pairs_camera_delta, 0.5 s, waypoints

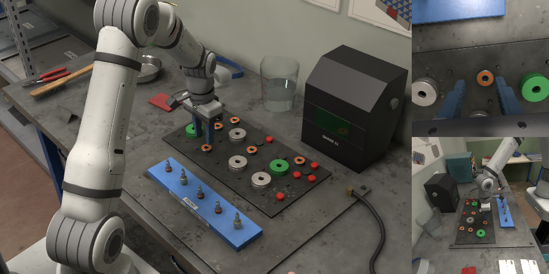R -4 -4 1386, 5 79 61, -64 -44 63, 40. Base. Camera 1823, -5 -79 -61

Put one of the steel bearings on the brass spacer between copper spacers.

position x=+5 y=+2 z=+17 rotation rx=+0.4 ry=+0.1 rz=-0.1 | base forward=+0 left=+0 turn_left=+0.0
